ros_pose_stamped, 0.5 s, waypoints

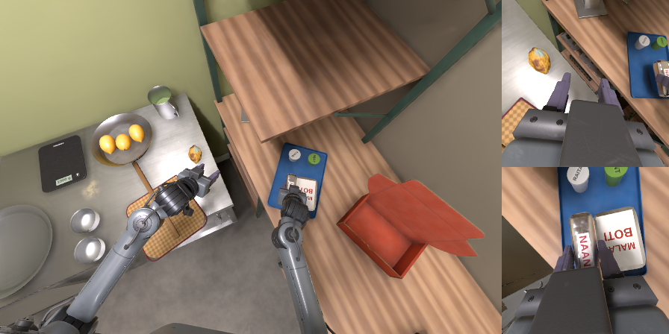R 459 -110 107, 57 -3 -82, -5 -100 0, 44. L 444 195 231, 68 -18 -71, -26 -97 0, 50. Base. Camera 215 9 929, 36 6 -93, 16 -99 0
right_pose: {position: {x: 0.4593, y: -0.1102, z: 0.1070}, orientation: {x: 0.954, y: -0.025, z: 0.300, w: 0.007}}
right_gripper: {position: 0.0436}
left_pose: {position: {x: 0.4438, y: 0.1946, z: 0.2307}, orientation: {x: 0.917, y: -0.121, z: 0.378, w: 0.049}}
left_gripper: {position: 0.0501}
base: {forward: 0.0000, left: 0.0000, turn_left: 0.000}

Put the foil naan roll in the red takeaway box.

right_pose: {position: {x: 0.3994, y: -0.2884, z: 0.1377}, orientation: {x: 0.943, y: -0.144, z: 0.298, w: 0.045}}
right_gripper: {position: 0.0411}
left_pose: {position: {x: 0.4436, y: 0.1939, z: 0.2305}, orientation: {x: 0.917, y: -0.121, z: 0.378, w: 0.049}}
base: {forward: 0.0000, left: -0.0001, turn_left: 0.000}
